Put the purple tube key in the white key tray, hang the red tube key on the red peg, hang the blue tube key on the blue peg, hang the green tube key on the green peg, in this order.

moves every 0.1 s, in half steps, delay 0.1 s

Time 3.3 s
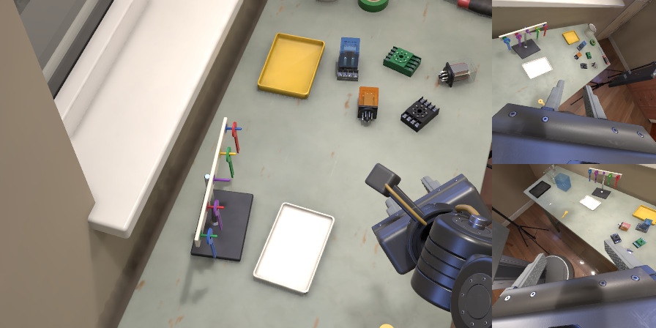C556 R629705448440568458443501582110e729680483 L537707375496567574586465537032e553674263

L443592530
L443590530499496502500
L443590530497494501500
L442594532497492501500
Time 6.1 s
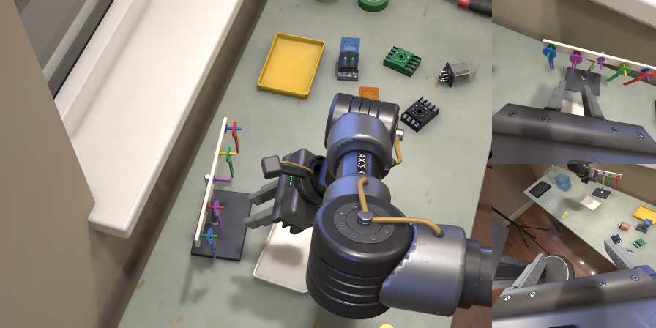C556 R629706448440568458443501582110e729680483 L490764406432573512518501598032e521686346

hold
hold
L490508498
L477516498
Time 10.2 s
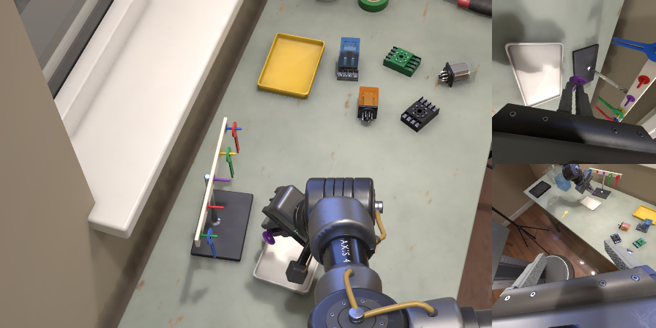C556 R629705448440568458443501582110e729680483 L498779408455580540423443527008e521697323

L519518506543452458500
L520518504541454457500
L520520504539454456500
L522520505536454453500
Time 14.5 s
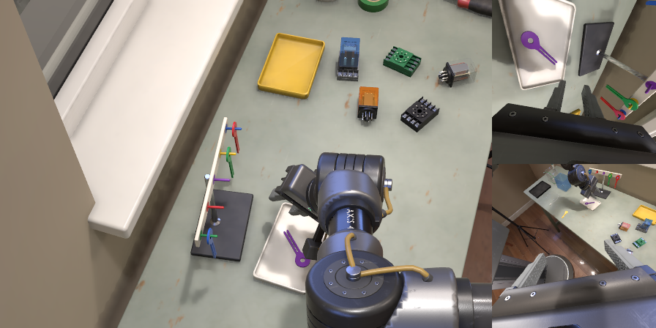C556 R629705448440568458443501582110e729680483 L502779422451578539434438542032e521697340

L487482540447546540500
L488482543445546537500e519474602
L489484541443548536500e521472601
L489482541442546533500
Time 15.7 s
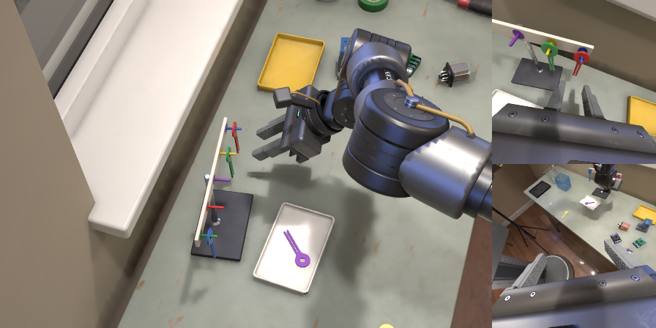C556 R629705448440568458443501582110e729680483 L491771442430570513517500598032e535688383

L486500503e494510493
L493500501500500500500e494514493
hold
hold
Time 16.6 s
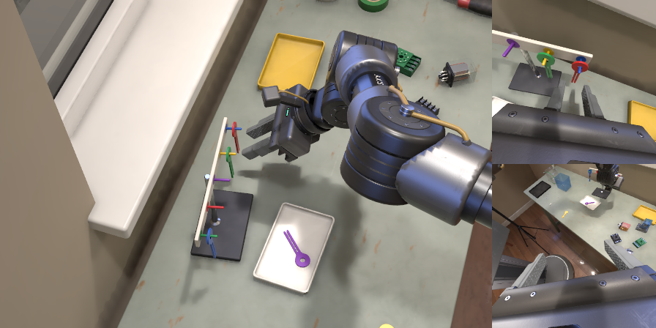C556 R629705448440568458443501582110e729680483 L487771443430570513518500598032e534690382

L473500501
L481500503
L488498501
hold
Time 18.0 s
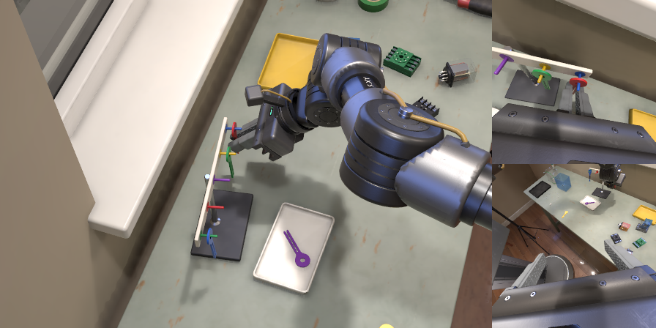C556 R629705448440568458443501582110e729680483 L482771444430570513518500598008e534691382

L503500499
L504498500
L507496499
L512496499
L519496497
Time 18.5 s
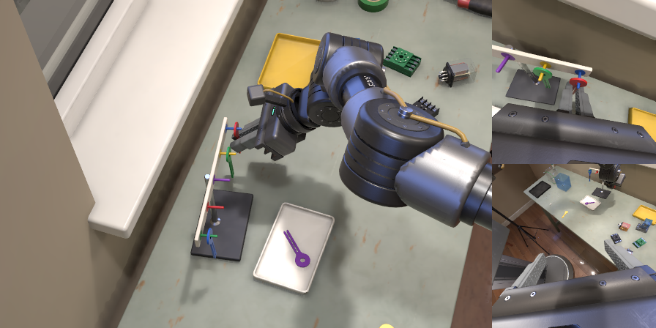C556 R629705448440568458443501582110e729680483 L484771443430570513518500598008e534691381

L524494495
L529494493
L536494487
L535496474
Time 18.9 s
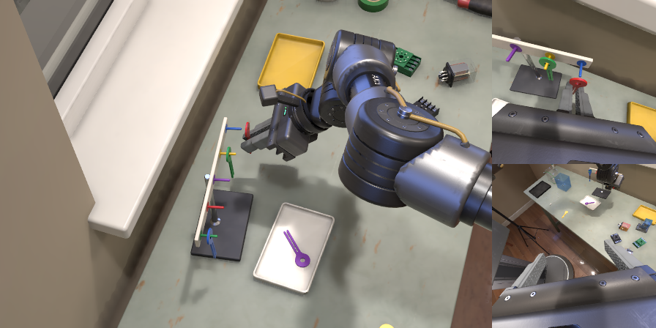C556 R629705448440568458443501582110e729680483 L490769442430570513518500598008e533689380

L524496456
L507498433
L495500413
L488500399e466488413
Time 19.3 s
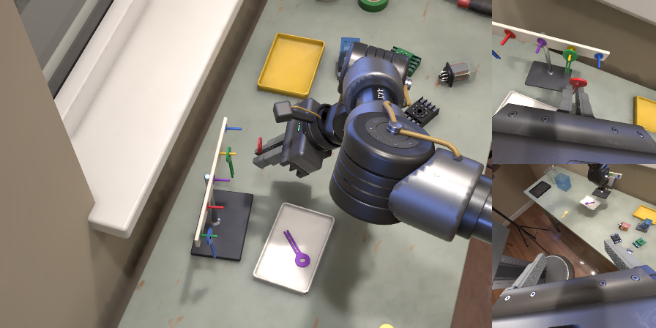C556 R629705448440568458443501582110e729680483 L492769429429570513518500598008e528688370

L485500395
L487498405
L490500419
L486500443
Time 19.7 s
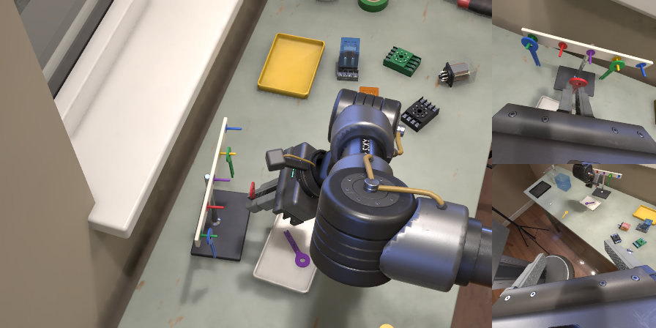C556 R629705448440568458443501582110e729680483 L489769409430570513518500598008e522687351

L480504467
L474504489
L474504500
L479502504
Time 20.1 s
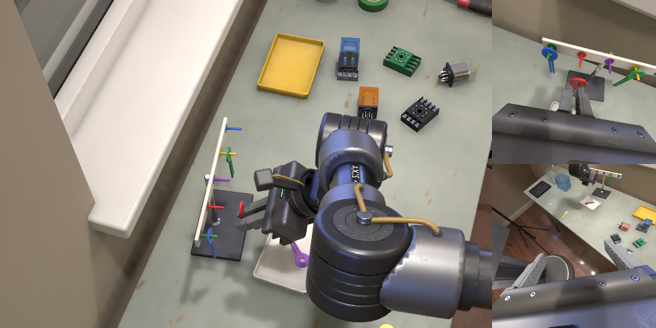C556 R629705448440568458443501582110e729680483 L484770405430570513518500598008e521688345

L484500502
L487500501
L491500500
L493502501
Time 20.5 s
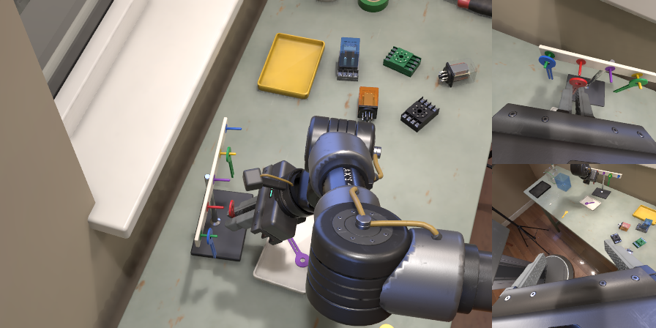C556 R629705448440568458443501582110e729680483 L481770406430570513518500598008e521688345

Le497510497
L497500501
hold
hold
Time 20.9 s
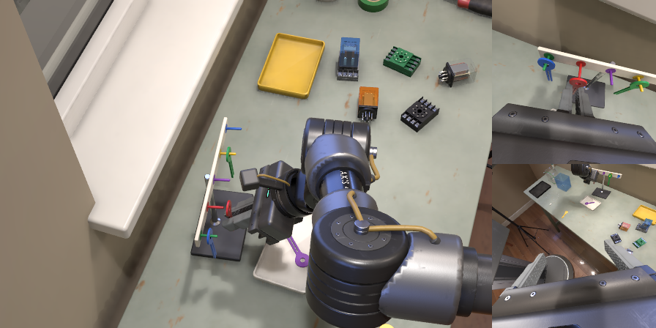C556 R629705448440568458443501582110e729680483 L481770406430570513518500598008e521689344

hold
L499498502
L496498500
L491500500
L488500501
L486502503
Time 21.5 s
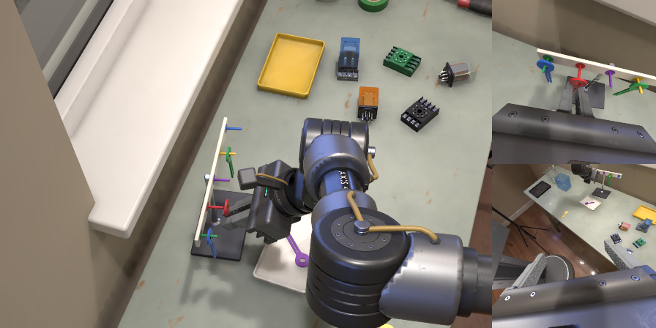C556 R629705448440568458443501582110e729680483 L479770406430570513518500598008e521689344

L485502504
L486502503
L488502501
L496502500
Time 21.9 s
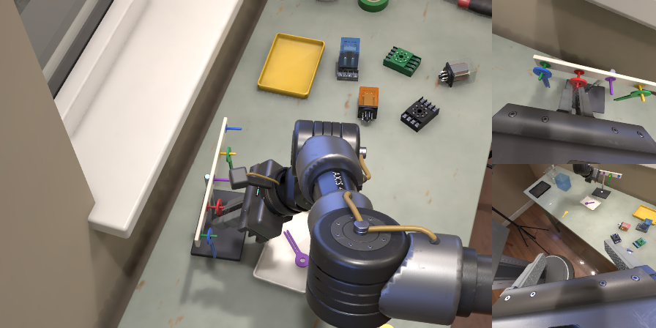C556 R629705448440568458443501582110e729680483 L476770407430570513518500598008e521690344

hold
hold
hold
L500500500500500500524
hold
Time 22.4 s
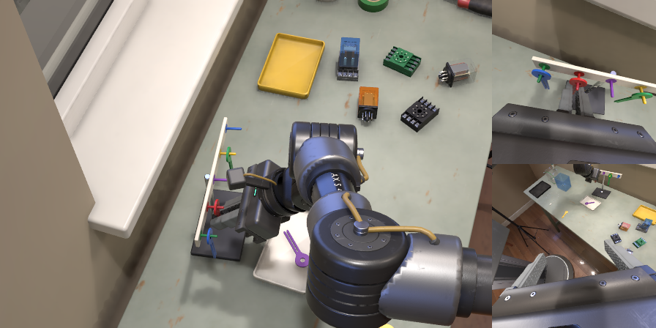C556 R629705448440568458443501582110e729680483 L476771407430570513518500598008e521690344

hold
hold
hold
hold
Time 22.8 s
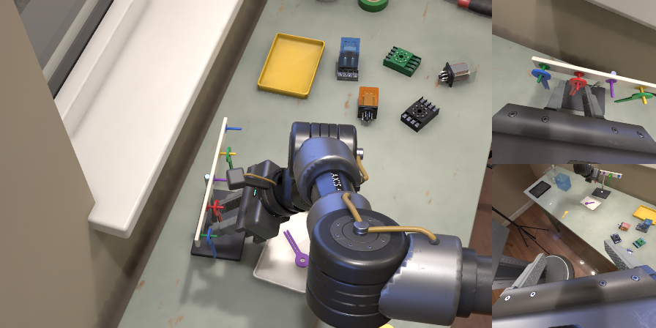C556 R629705448440568458443501582110e729680483 L476771407430570513518500598032e521690344

L504500500
L512500499
L522500494
L534498493
L541498492
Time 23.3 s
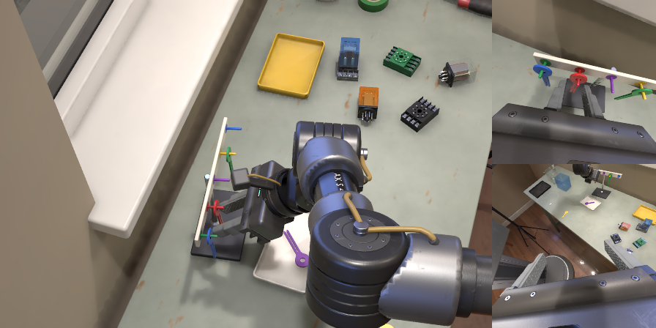C556 R629705448440568458443501582110e729680483 L479771406430570513518500598032e521690344

L545500487
L537502475499498497500
L524502460498498495500
L508502451498500495500
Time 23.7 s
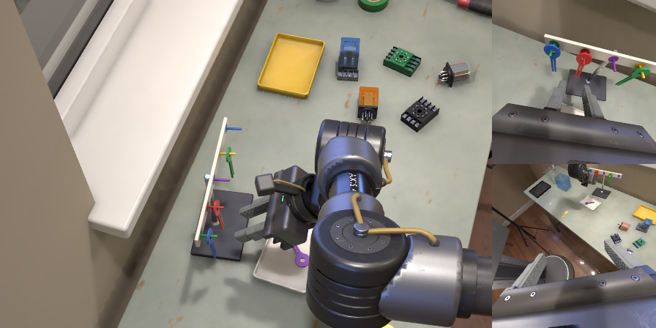C556 R629705448440568458443501582110e729680483 L487771402430571512517500598032e521690341

L498504449501500494500
L487504459500500496500
L477502477
L473500492
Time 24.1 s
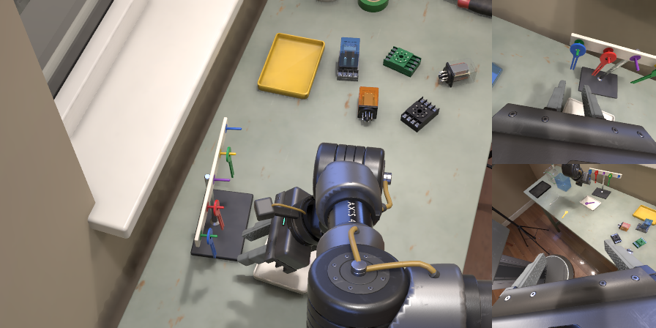C556 R629705448440568458443501582110e729680483 L486772393433573512518500598032e520691331

L475500502501500498500
L479498504
L485498500500500500500
L494500499
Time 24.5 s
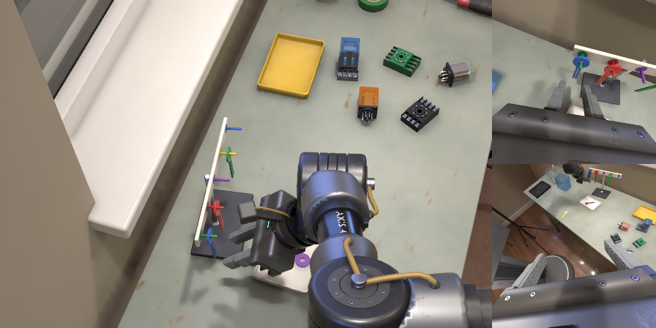C556 R629705448440568458443501582110e729680483 L481771393433573512518500598032e520691330

L497500501
hold
hold
hold
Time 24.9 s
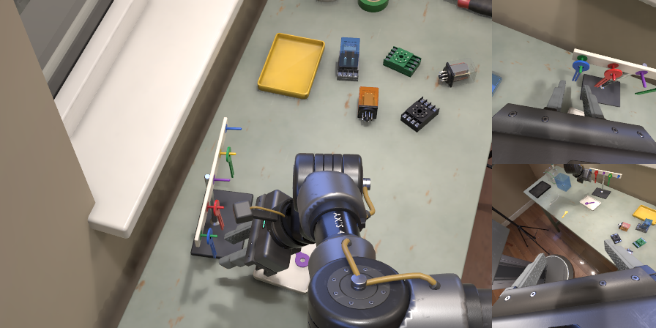C556 R629705448440568458443501582110e729680483 L480771394433573512518500598032e520691330

L488500501
L477500503
L472500505
L473498506
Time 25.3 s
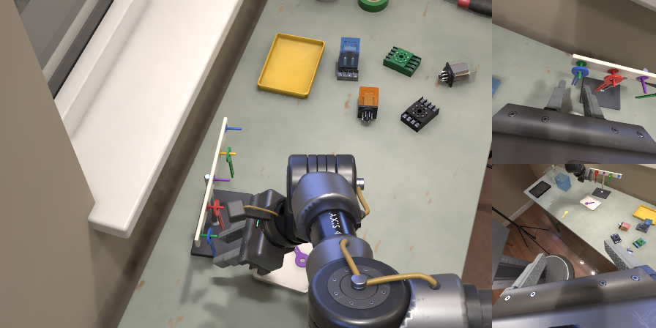C556 R629705448440568458443501582110e729680483 L476772394433573512517500598032e520691330

L481498505
L488500501
L496500500
hold
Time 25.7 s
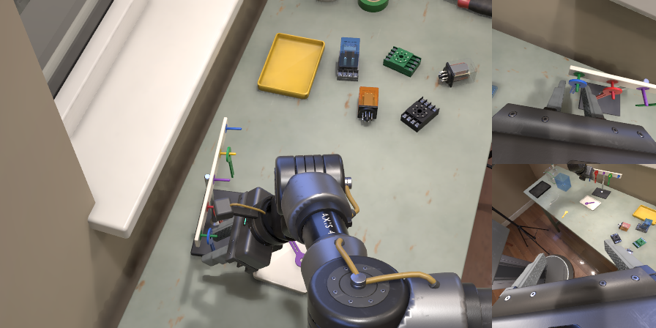C556 R629705448440568458443501582110e729680483 L474772395433573512518500598032e520691331

hold
L500498500500500500468
hold
hold
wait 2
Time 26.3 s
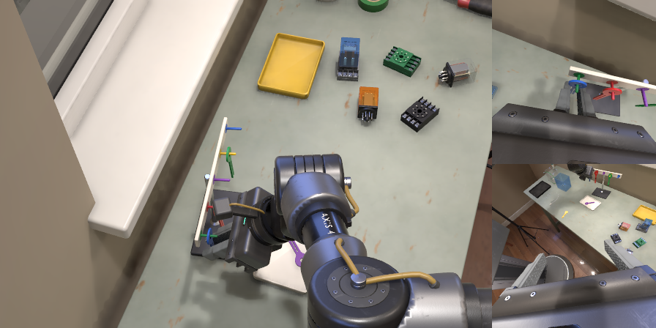C556 R629705448440568458443501582110e729680483 L473771395433573512518500598008e520691331

hold
L503500499
L504498500
L507496499
L512496499
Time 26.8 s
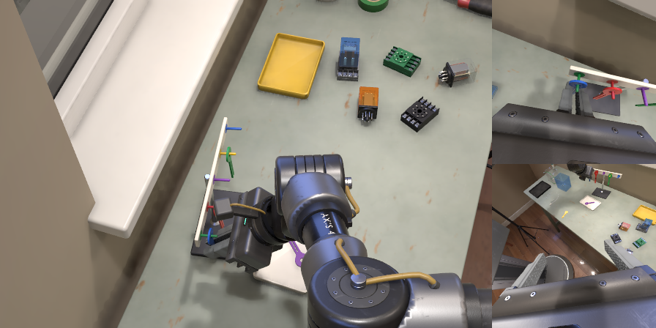C556 R629705448440568458443501582110e729680483 L474771395433573512518500598008e520691331

L519496497
L524496495
L531494498e500492504
L539494502e500492511
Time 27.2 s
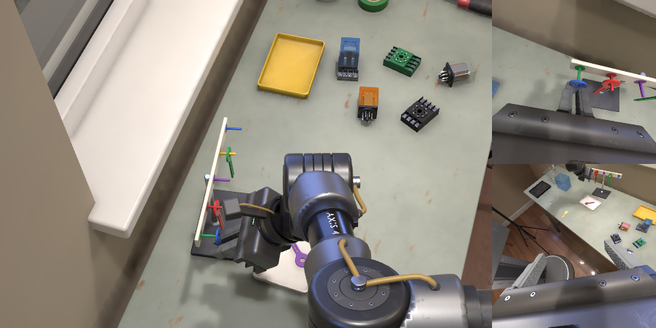C556 R629705448440568458443501582110e729680483 L478771394433573512518500598008e520691330

L541494516e501488529
L535496535e500490550
L527498562
L523500587
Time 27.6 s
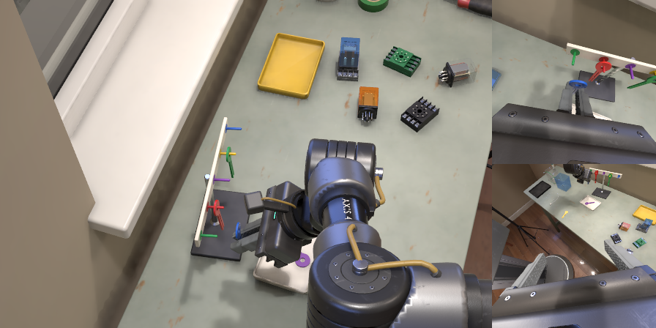C556 R629705448440568458443501582110e729680483 L486769399433573512518500598008e521689339

L520500603
L520498609
L522498610
L522498610
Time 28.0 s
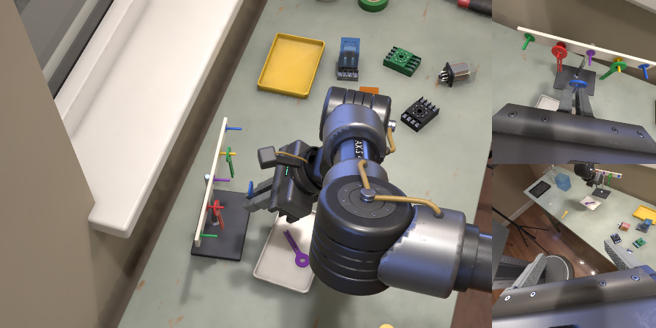C556 R629705448440568458443501582110e729680483 L490769419433574512517500598008e525689362

L520500598
L516498583
L506500562
L490500537
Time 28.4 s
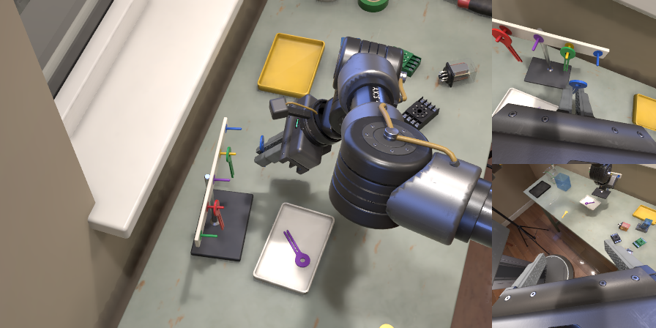C556 R629705448440568458443501582110e729680483 L494769439433574512517500598008e532690378

L479502519
L474502508
L479502504
L484502502
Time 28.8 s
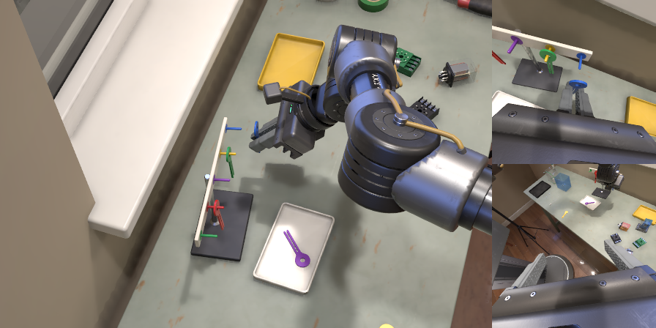C556 R629705448440568458443501582110e729680483 L490770443433574512517500598008e533691380

L487502501
L491502500
L493500501
L496500500
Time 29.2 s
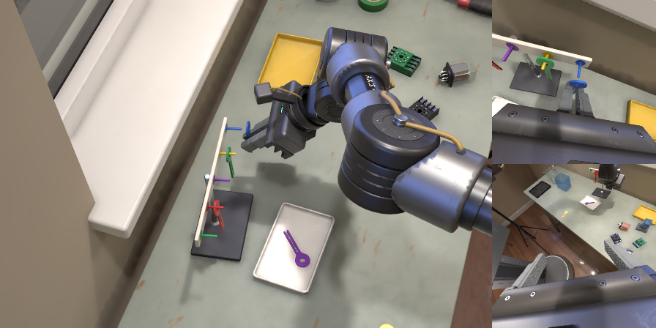C556 R629705448440568458443501582110e729680483 L488770443433574512518500598008e533692380

hold
L500500500
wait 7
L499496497
Le502488501
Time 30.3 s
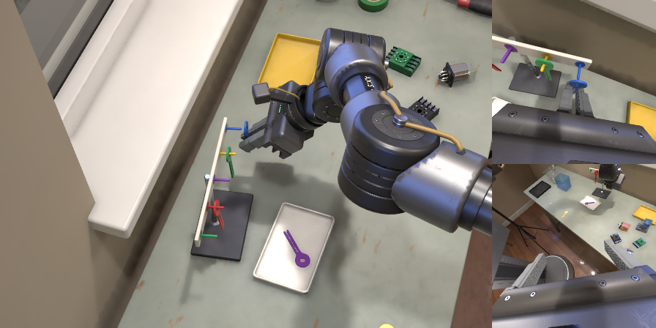C556 R629705448440568458443501582110e729680483 L487770443433573512518500598008e533692380

L499496497
L500498500
L495500502
L488500503
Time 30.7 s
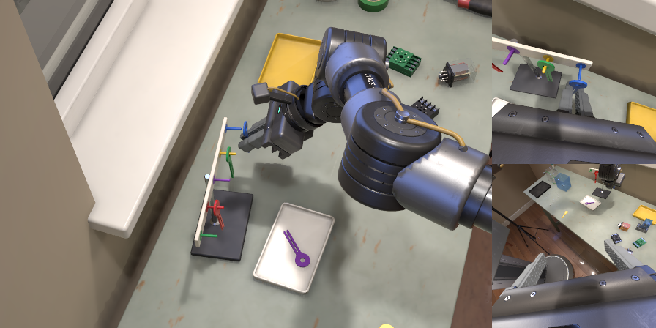C556 R629705448440568458443501582110e729680483 L487770443433573512518500598008e533691380

L484502502
L482502501
L484502502
L488504501
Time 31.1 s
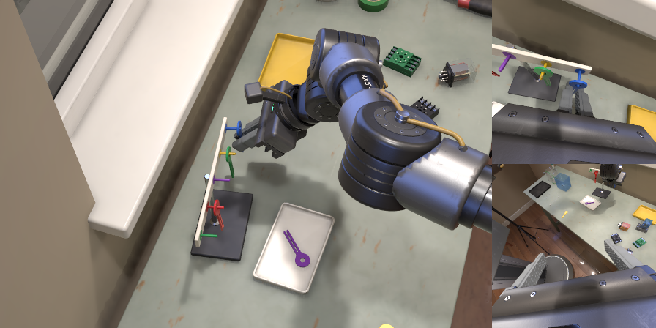C556 R629705448440568458443501582110e729680483 L483770443433574512517500598008e533691381

hold
hold
hold
L500500500500500500524
hold
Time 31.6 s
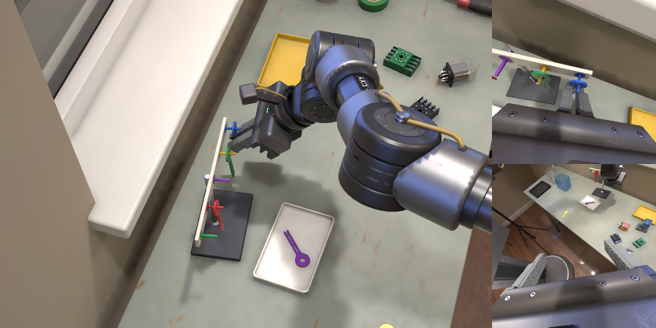C556 R629705448440568458443501582110e729680483 L482771444433573512518500598008e533692381

hold
hold
hold
hold
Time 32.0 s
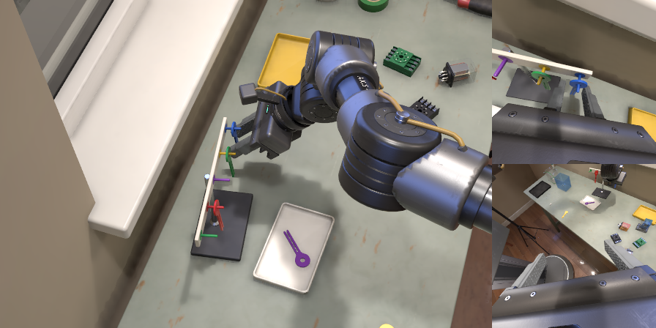C556 R629705448440568458443501582110e729680483 L482771444433573512518500598032e533692381

L502498501
L507498499
L517498496
L528500495
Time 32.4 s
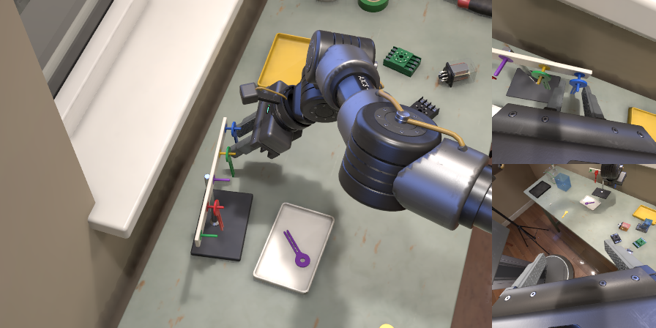C556 R629705448440568458443501582110e729680483 L483771444433573512518500598032e533692380

L538500493
L542500488
L543500482
L532502468499500502500
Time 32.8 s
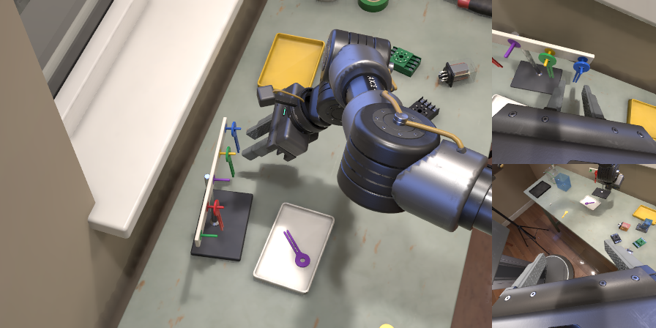C556 R629705448440568458443501582110e729680483 L491771442433573512518500598032e532691379

L517502455500500504500
L503502449
L492502453501498503500
L481500470
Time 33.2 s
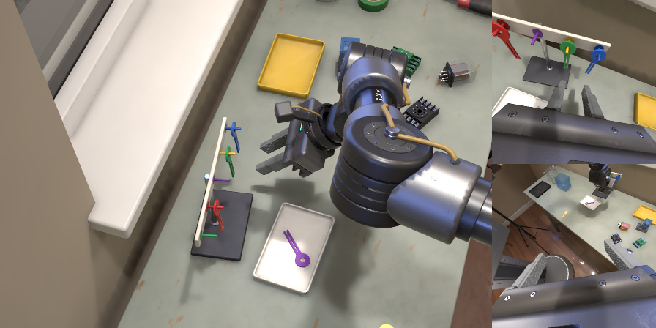C556 R629705448440568458443501582110e729680483 L494771431431572512517500598032e529691372

L475500487499500502500
L473500497
L478500501
L482500501
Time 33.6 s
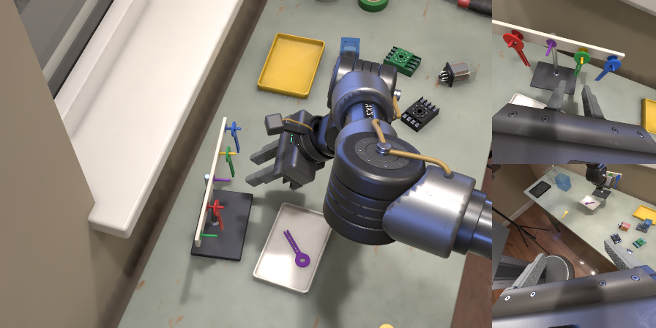C556 R629705448440568458443501582110e729680483 L489771430431571512517500598032e528691369

L488500501
hold
hold
hold
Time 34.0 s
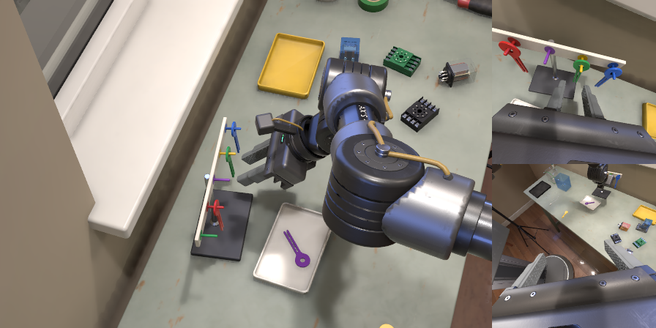C556 R629705448440568458443501582110e729680483 L487771430431571512517500598032e528691369

L488498501
L476498505
L470500504
L474500504
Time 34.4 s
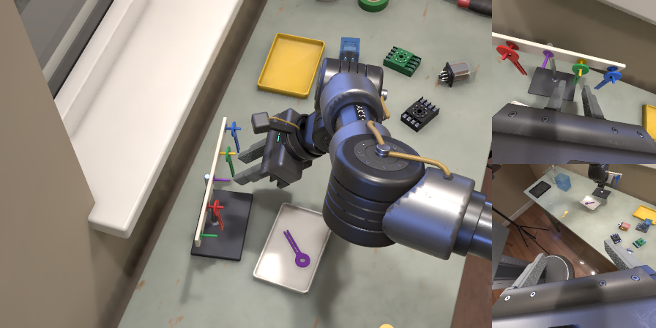C556 R629705448440568458443501582110e729680483 L484771431431571512517500598032e528691369

L481498503
L488498501
hold
L498500499
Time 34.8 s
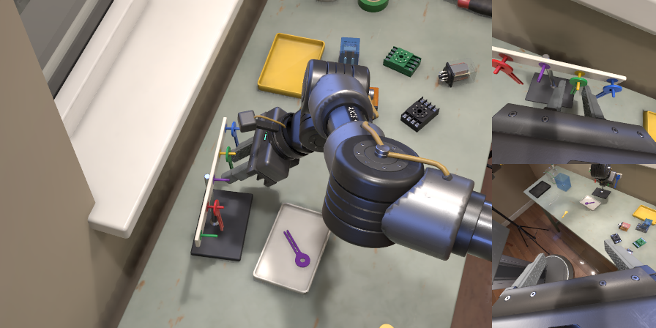C556 R629705448440568458443501582110e729680483 L480771432431571512517500598032e527692369

hold
L500500500
hold
L500500500500500500468
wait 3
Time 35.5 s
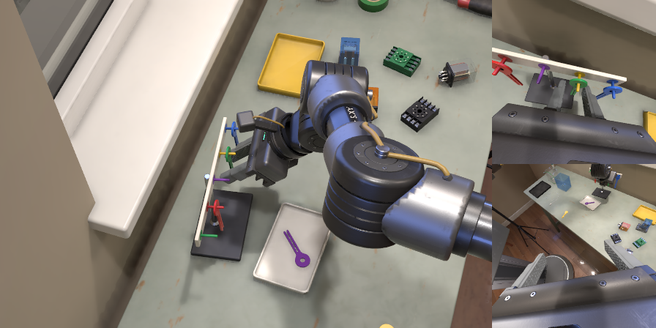C556 R629705448440568458443501582110e729680483 L480771432431571512517500598021e527692369

hold
hold
L502498501
L504496500
L509494500
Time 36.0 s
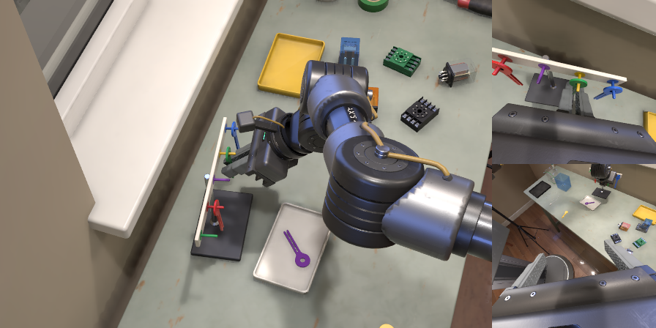C556 R629705448440568458443501582110e729680483 L480771432431571512517500598008e527691369

L512496497
L519496497
L523496497
L529494493
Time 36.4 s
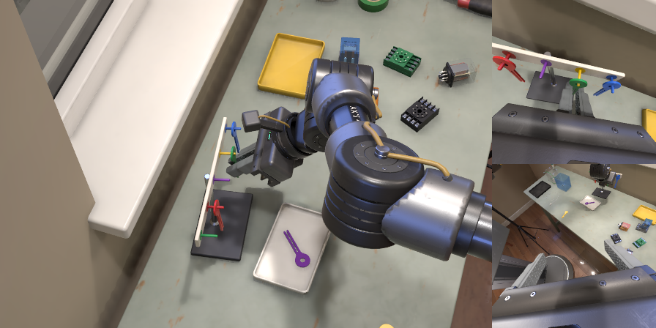C556 R629705448440568458443501582110e729680483 L483770431431571512518500598008e527691369

L536494487
L534494473
L521496457500498500500e490492474
L507498433e484490447
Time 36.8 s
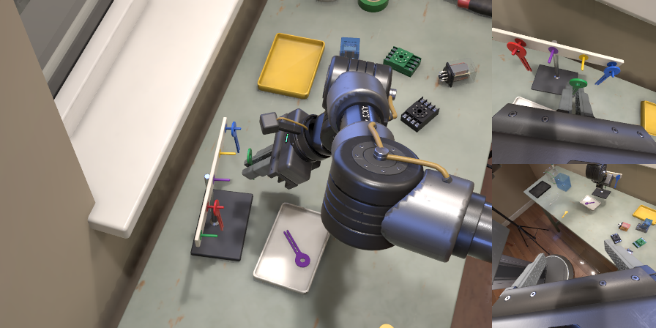C556 R629705448440568458443501582110e729680483 L490769427431571512518500598008e526690365

L495500413e479490423
L490498399
L488500394
L488500403
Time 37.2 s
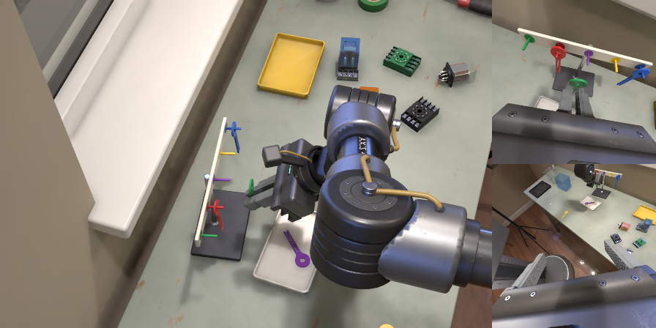C556 R629705448440568458443501582110e729680483 L488769409431571512517500599008e521689347

L490500419
L487500444
L479502469
L474502489
